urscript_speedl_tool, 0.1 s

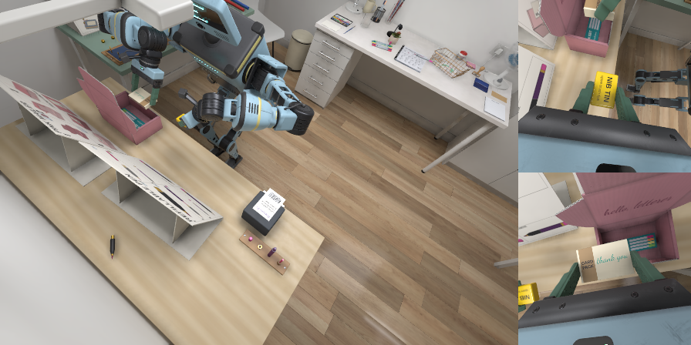R -330 685 734, -26 90 -35, -81 -1 58, 88. L -157 698 645, -51 77 39, 61 0 80, 39. Base. Camera 878, 15 84 53, 98 -17 0

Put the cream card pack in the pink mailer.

speedl(in_tool([0.000, 0.000, 0.000, 0.00, 0.00, 0.00]), a=5) # right
rq_move(73) # right
speedl(in_tool([0.000, 0.000, 0.000, 0.00, 0.00, 0.00]), a=5) # left
rq_move(187) # left
set_base([-0.006, -0.085, -0.01])
